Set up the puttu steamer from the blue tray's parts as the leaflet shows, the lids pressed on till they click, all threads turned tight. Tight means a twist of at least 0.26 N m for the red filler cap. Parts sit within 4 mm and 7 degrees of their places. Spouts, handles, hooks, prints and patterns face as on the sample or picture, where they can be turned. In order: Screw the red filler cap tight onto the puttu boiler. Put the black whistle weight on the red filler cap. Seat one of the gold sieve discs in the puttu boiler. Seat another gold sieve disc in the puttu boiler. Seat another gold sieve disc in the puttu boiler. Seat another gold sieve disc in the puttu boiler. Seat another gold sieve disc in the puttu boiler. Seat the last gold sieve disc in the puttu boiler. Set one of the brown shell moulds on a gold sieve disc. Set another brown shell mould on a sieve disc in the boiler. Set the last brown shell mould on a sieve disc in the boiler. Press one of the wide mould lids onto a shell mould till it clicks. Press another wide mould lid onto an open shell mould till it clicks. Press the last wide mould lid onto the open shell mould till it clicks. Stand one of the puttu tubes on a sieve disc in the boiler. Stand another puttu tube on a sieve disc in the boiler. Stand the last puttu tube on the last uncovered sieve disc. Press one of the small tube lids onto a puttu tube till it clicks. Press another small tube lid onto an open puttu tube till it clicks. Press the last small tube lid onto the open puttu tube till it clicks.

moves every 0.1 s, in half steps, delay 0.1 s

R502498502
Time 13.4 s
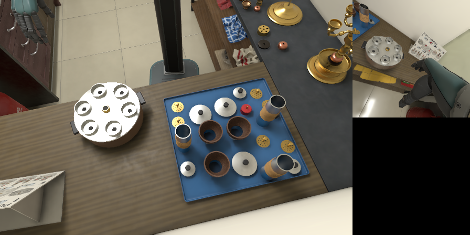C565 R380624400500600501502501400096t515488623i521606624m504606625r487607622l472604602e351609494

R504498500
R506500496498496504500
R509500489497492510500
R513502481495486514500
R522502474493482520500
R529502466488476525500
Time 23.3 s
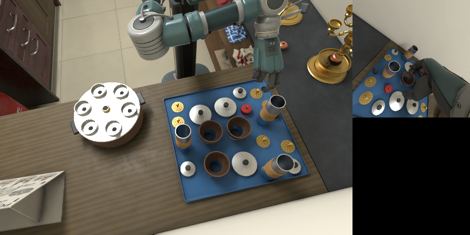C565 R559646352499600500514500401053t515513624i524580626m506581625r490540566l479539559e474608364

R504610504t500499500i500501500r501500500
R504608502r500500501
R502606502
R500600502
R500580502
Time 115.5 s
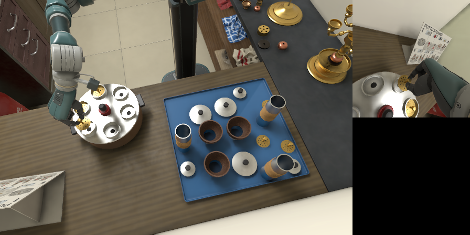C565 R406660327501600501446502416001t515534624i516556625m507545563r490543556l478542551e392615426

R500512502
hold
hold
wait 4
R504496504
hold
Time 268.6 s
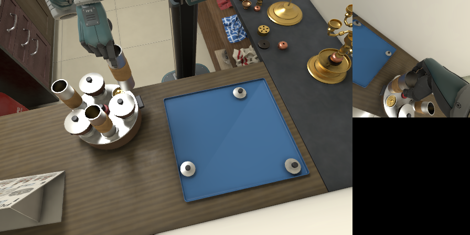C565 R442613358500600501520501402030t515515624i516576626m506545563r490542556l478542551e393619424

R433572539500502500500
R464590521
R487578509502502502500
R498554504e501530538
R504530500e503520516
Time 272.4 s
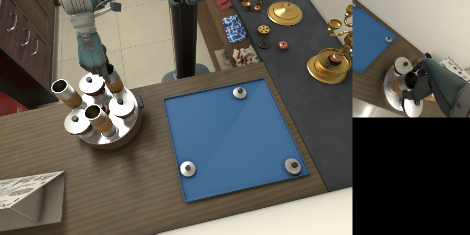C565 R432638362500600501518501402038t516510624i515581626m506545564r490542557l478542552e393636443

R502460500t499498500m500499507r500499507l501498506
R502476502m500500506
Rl500500502
Rr500500502l500500502
Rm500500501
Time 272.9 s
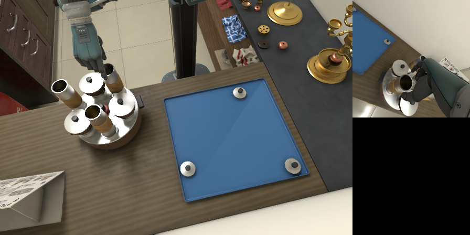C565 R432632362500600501518501402043t515506624i515586626m506544573r490540565l478540559e392633440

R504496500t500502500i500498500r500500501l501499502
R506480496500502500500t500508500i500492500
R515466487t500511500i500489500
R539476463500504500500t500511500i500489500
R563498436500508500500t500509500i500495500
R578528420500510500500t500507500i500494500
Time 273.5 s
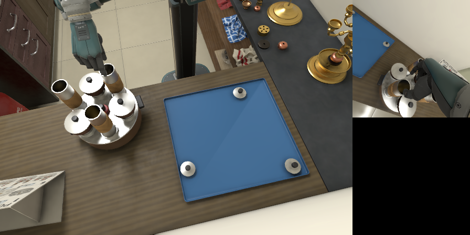C565 R437627357500600501516501401026t515518625i515575626m506543574r490540566l479539560e392625431

R582548416500512500500t500504499i500491499l500500499
R584560416500512500500t500499500i499497500
R584562416498512500500t500503499i500496499
R584562416498512500500t500501500i500502500
R582560416498514500500e551446413
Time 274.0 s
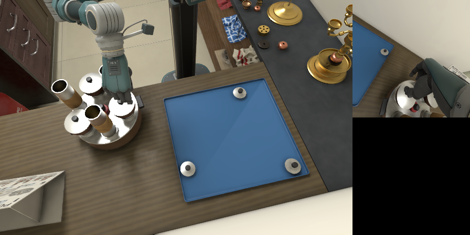C565 R457639336500600502506502400019t515522624i515569625m506543574r490540566l479539559e397612415

R582562416498514500500
R582558416496514500500
R582562418498514500500
R580562418498512500500
R580568420498512500500
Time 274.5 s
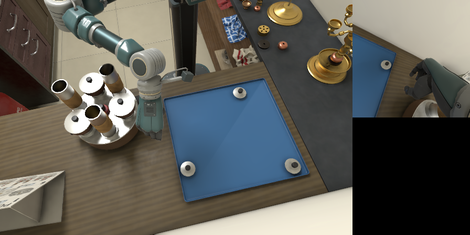C565 R478656313500600502494502400018t515523624i515570625m506543574r490540566l479539559e415601390

R576574423498512500500
R563582436498510500500e595518441
R546584453498508500500e575530457
R526570474498506500500e550532474
R513554489498506500500
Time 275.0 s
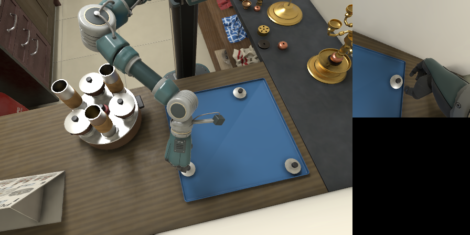C565 R496676295500600502485502401018t515524624i515570625m506543574r490540566l479539559e439604372

R504530496
R502512500
hold
hold
hold
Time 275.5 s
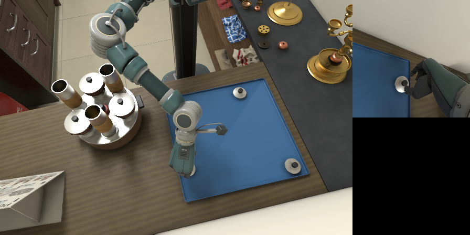C565 R497685293500600501482501402018t515524624i515570625m506543574r490540566l479539559e443608370

hold
hold
R500498504
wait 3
R500510504
R500522504498500500500
R500528504
R500524504
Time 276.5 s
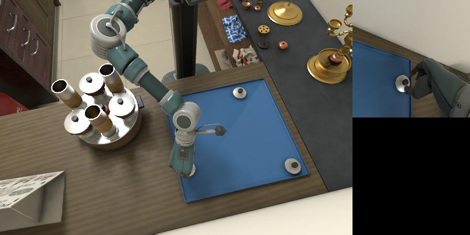C565 R497688293500600501482501402018t515524624i515570625m506543574r490540566l479539559e443609370

R500520504
R500516504
hold
R502502502
R502498502
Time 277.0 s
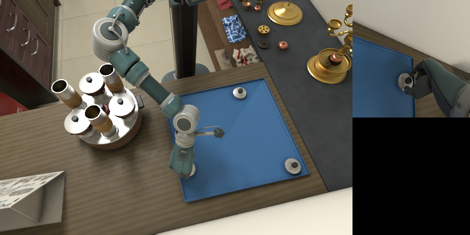C565 R497692293500600501482501402018t515524624i515570625m506543574r490540566l479539559e444611370

hold
Rt500502500i500498500
Rt500504500i500496500
R502500502i500496500
R502502502t500504500i500496500
Rt500503500i500496500
Rt500503500i500496500
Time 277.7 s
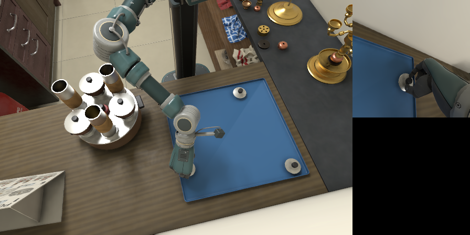C565 R497693293500600501482501402011t515528624i516565625m506543574r490540566l479539559e444611370

R500496504t500503500i500495500
Rt500503500i500495500
R500496502t500499500i500499500
R502494502t501509498i502491497m500500499r500500499
R502488502t502519494i503483493m500500497r500500497l500500497
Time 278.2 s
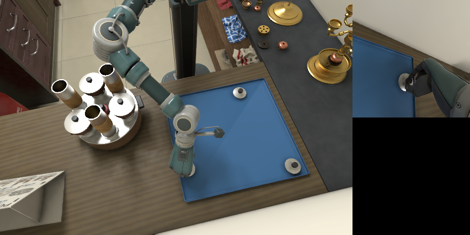C565 R497692293500600501482501402007t515530624i516561625m506544574r490540566l479539559e444611370

R502474504t503525491i504477490l501500497
R500454502t502525490m500500497r500500497
R502422502t502525490i503476490m500500497r500500497l501501498
R502394502t504525490i502475489m500500497l501501498
R500374504i502474488m500500497r500500497l500500498
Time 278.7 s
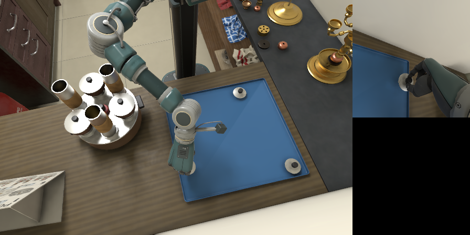C565 R497680293500600500482500402004t513533623i518560625m506544569r490540561l479540555e442607371

R491368509500502500500t506525490m500500497l500500498e483446515
R472370520500504500500m500500497r500501497l500500498
R450378530500506500500m500500497l500501498
R425396541502508500500m500500497r500501498
R410412550502508500500
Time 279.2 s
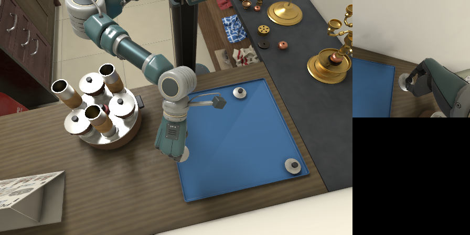C565 R487644298500600500478500402004t515533624i516560625m506544564r490541557l479541552e430593379

R400428557500508500500m500501498r500501499l500501499
R395438560500508502500
R389450562502510502500
R387458562502510500500r499501499
R385464564500510500500
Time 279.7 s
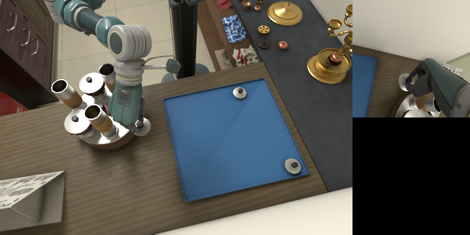C565 R461630312500600501471501404005t515533624i516560625m506545562r490542557l478542551e413596393

R385466564500508500500
R385466566502508502500
R383466564502510502500
R383466564502510500500
R383468564502508500500
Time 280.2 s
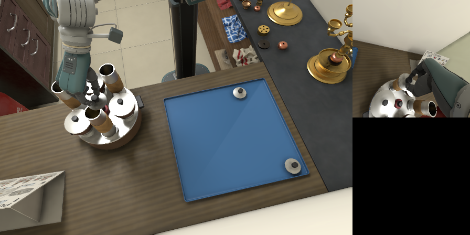C565 R427620330501600501462501407005t515533624i516560625m506545562r490543556l478542551e397611414

R383472566500508502500e482554549
R385478564500508502500e487556543
R395500558500508500500e491558541
R410524552502506500500
R441540534502504502500
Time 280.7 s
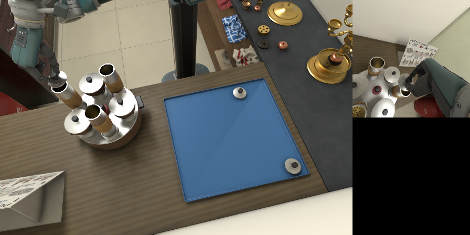C565 R399619346501600501457501410005t515533624i516560625m506545562r490543556l478542551e393625427

R473542516500504502500e495524538
R494528506
R500512504
hold
R502500500
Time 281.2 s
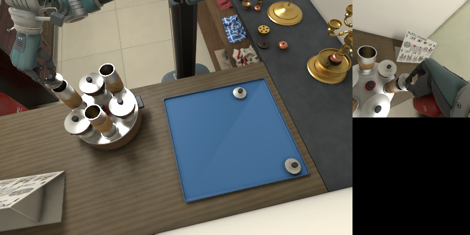C565 R395625348500600501455501411005t515533624i516560625m506545562r490543556l478542551e393629432

hold
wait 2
R502500502
R504504504498500498500
R504508504496500498500
R502510504494500498500
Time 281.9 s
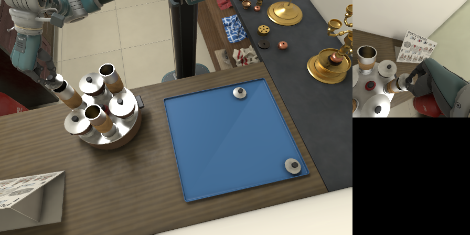C565 R395626348501600500455501411005t515533624i516560625m506545562r490543556l478542551e393629432

R502514502496500498500
R502518502
R502518502
R502514502
R502512502
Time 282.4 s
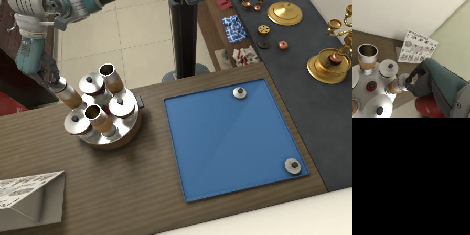C565 R395630348503600498455499411005t515533624i516560625m506545562r490543556l478542551e393632435

R502510502
R502510500
R502516500
R502520500
R500524500
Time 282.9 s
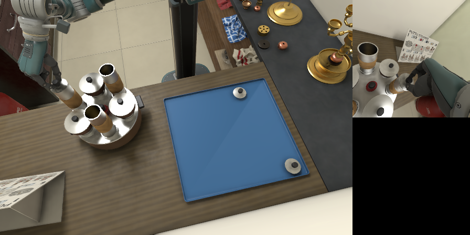C565 R395632348502600497455498411005t515533624i516560625m506545562r490543556l478542551e393633437

R500524500
R500524500
hold
hold
R502530500
R502534500
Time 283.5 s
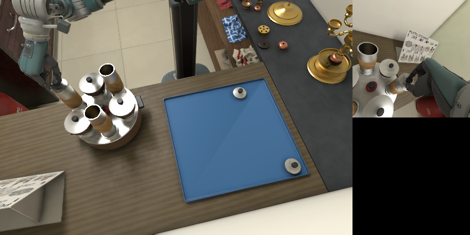C565 R395632348502600496455498411005t515533623i516560625m506545562r490543556l478542551e393633437

R502540500e503518510
R502542500
hold
hold
R500532500
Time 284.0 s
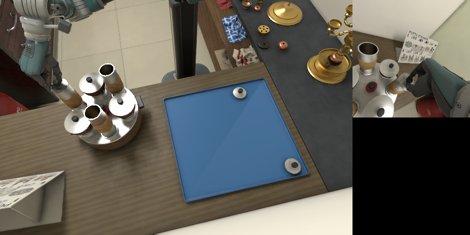C565 R395632348502600495455496411004t515533623i516560625m506545562r490543556l478542551e393634437

R500520500
R500510500
R502502502
R502494502
R502488502
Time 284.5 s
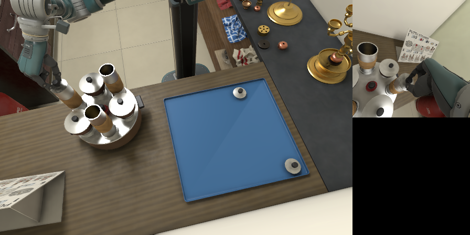C565 R395632348503600498455499411005t515532623i516560625m506545562r490543556l478542551e393633436

R504486502
R504486502
R504492502
hold
hold
R502504502
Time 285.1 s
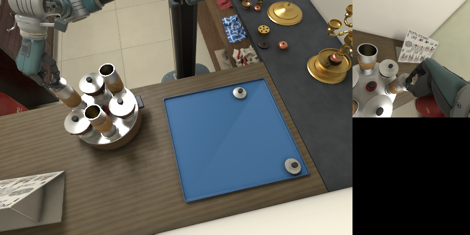C565 R395630348503600498455499411005t515532623i516560625m506545562r490543556l478542551e392632436

R504510504
R504510504t502526490
R504508502e502510500
R502504502
hold
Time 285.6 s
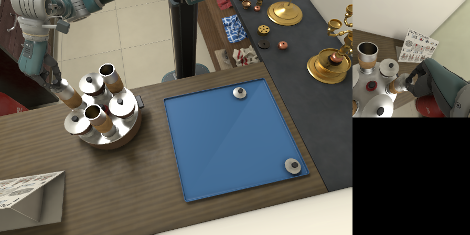C565 R395632348502600498455499411005t515532623i516560625m506545562r490543556l478542551e393633437

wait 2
R502504500t501514496i502486495
R502502500t500501500i500499500
Rt500499500i500501500
R502500502t500499500i500502500
R502498502t500499500i500502500
R502492502t500498500i500502500
R502480500t500493500i499507500m500499504r500500503l501498502
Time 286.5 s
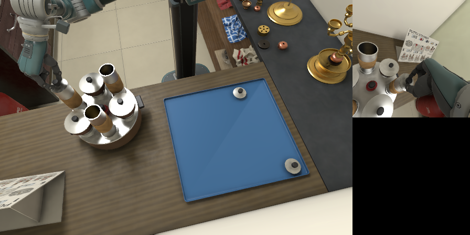C565 R395632348503600498455499411009t515530624i516562625m506545562r490543556l478542551e393633436

R506464498500498500500r500499504l501497503
R527442490500494500500t501496500i500505500m500499508r500498507l500498505
R552432480500492500500m500500504
R585450466500490502500m500500503r500501503l500500502
R609480458500488502500m500500502r500500502l501500502
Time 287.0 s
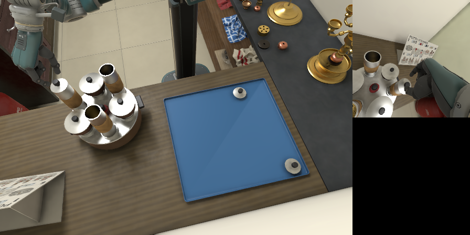C565 R400621346503600498458499409018t515523624i515570625m506543569r490541563l478539556e392626430

R619510459502486500500r500500502
R621528463502486500500m500500502l501500502
R622538471500486500500m500500502
R622542477498484500500m500500502r500499501l500500502
R621542485500484500500m500500502
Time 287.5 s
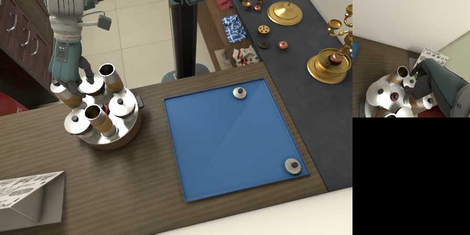C565 R430623335502600499469500405018t515523624i515570625m507543572r490541565l479539558e395614418

R623542491500484500500
R623544497500482498500
R622544503500482498500e527466456
R622544511500482500500e534458452
R623542517498482500500e540460449
